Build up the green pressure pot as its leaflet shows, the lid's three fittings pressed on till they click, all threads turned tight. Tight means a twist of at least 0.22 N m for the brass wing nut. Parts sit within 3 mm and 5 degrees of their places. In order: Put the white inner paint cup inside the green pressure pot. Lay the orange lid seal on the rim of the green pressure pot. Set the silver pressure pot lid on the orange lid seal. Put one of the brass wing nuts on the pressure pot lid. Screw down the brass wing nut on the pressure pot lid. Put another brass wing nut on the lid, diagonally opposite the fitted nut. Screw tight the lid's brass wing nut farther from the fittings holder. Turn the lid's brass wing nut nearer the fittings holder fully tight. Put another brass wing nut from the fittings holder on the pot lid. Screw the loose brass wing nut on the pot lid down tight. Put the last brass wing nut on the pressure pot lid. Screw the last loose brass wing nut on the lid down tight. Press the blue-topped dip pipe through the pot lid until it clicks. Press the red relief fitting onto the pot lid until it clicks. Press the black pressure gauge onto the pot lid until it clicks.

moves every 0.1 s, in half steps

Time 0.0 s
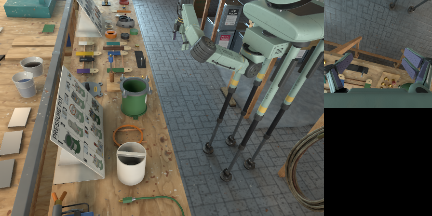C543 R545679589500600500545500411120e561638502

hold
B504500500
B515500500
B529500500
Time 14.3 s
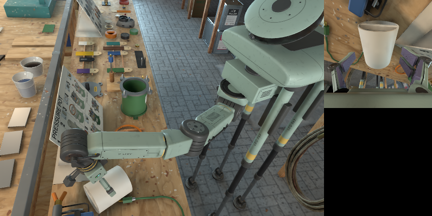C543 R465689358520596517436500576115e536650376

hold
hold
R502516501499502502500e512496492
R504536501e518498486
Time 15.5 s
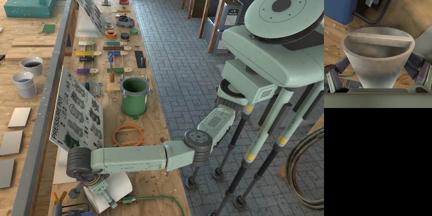C543 R465709358520597516436500577120e541656371

hold
hold
R500500500500500500460
R500500500500500500460
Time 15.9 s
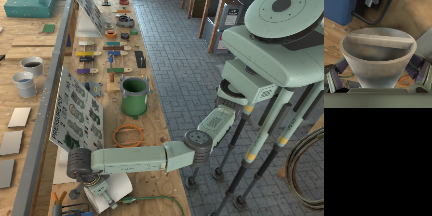C543 R465710358520597516436500577120e541657371

R500500500500500500460
R500500500500500500460
R500500500500500500460
R500500500500500500490
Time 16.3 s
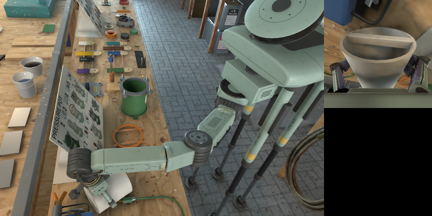C543 R465710358520597516436500577109e541657371

R500500500500500500490
R500500500500500500490
hold
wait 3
R502482501
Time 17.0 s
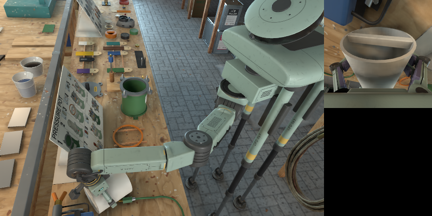C543 R465710358520597516436500577109e541657371

R504462501
R505444504500502504500
R509442510503506510500
R516458521507516526500
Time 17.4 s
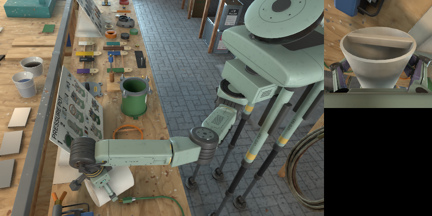C543 R467699360514598516440495580109e544651370

R521478529512524541500
R526488533511528549500
R525492535509530550500
R525492535506530552500
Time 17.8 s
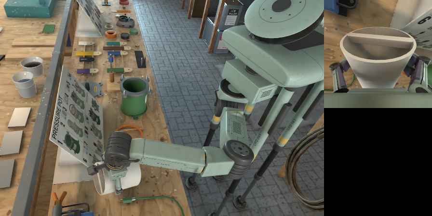C543 R472696367482596522464473589109e569653359

R525492535504528551500
R525492535501528554500
R523494534499526553500
R525494535497524554500
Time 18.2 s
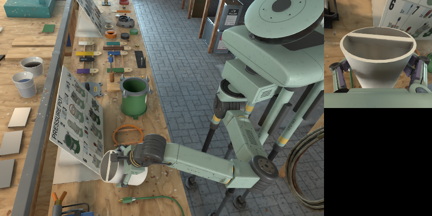C543 R478695375451583528496466594109e592666355

R525492535494524555500
R526490533490522554500
R526492533488520553500
R525492535486518553500
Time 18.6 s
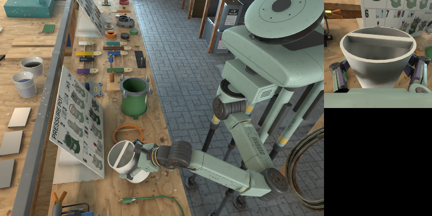C543 R483693381429563531520476595109e611687358

R525492535486516554500
R525500531485512550500
R522508527486510544500
R513512518493506525500
